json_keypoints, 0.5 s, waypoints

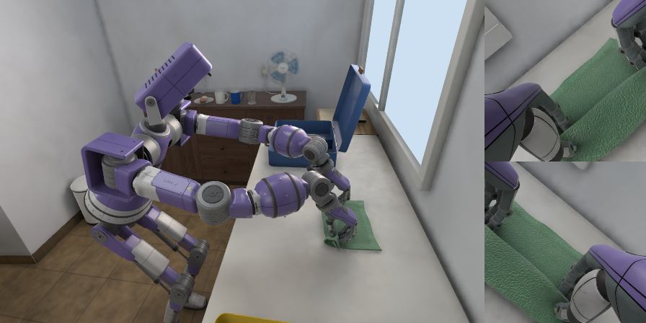R 728 -90 22, -11 0 -99, 98 16 -11, 10, tips 16 35 124, 20 60 125, 5 60 125, -13 55 122. L 725 75 21, -11 0 -99, -99 12 11, 10, tips 16 -35 123, 21 -59 125, 4 -61 125, -12 -56 122. Base. Camera 631 -801 690, -24 84 -49, 97 23 -7
{"right": {"points": [741.4, -90.3, 141.5, 713.1, -92.8, 23.9, 742.9, -88.0, 20.5], "thumb": [15.6, 34.5, 123.8], "index": [20.5, 59.5, 124.8], "middle": [4.6, 60.1, 124.8], "ring": [-12.6, 55.5, 122.0]}, "left": {"points": [738.7, 75.0, 140.4, 710.6, 76.2, 22.8, 740.1, 72.8, 19.5], "thumb": [15.7, -35.4, 123.4], "index": [20.7, -59.5, 125.0], "middle": [4.0, -60.9, 124.6], "ring": [-12.4, -55.6, 121.8]}, "base": [0.0, 0.0, 0.000]}

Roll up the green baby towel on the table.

{"right": {"points": [733.8, -91.7, 168.4, 712.4, -93.5, 49.3, 742.9, -88.9, 47.8], "thumb": [14.6, 33.6, 123.8], "index": [20.5, 58.5, 124.6], "middle": [4.6, 60.0, 124.7], "ring": [-12.6, 55.3, 122.0]}, "left": {"points": [729.9, 75.1, 168.4, 709.3, 76.8, 49.3, 739.4, 72.9, 47.9], "thumb": [14.6, -34.1, 123.6], "index": [20.7, -58.9, 124.8], "middle": [4.0, -60.9, 125.5], "ring": [-12.4, -55.4, 121.8]}, "base": [-0.1, 0.0, 0.000]}
